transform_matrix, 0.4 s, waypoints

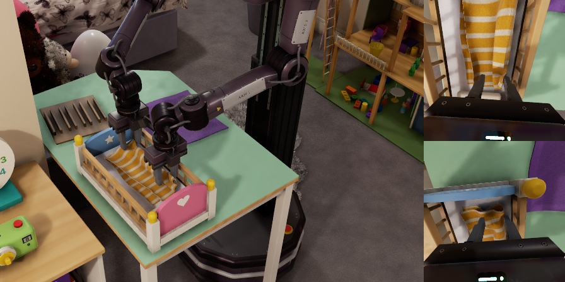R 458 -24 835, 0 0 -100, -100 -2 0, 40. L 456 157 834, 0 0 -100, -100 -2 0, 40. Base. Camera 1088 1102 1964, -48 -58 -66, -79 62 4
right matrix: 0.018 -1.000 0.002 0.458 -1.000 -0.018 0.002 -0.024 -0.002 -0.002 -1.000 0.835; gripper: 0.040
left matrix: 0.020 -1.000 0.002 0.456 -1.000 -0.020 -0.005 0.157 0.005 -0.002 -1.000 0.834; gripper: 0.040
base: 0.000 0.000 0.000

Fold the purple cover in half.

right matrix: 0.018 -1.000 0.004 0.451 -1.000 -0.018 0.005 -0.024 -0.005 -0.004 -1.000 0.899
left matrix: 0.020 -1.000 0.001 0.449 -1.000 -0.020 -0.005 0.156 0.005 -0.001 -1.000 0.899
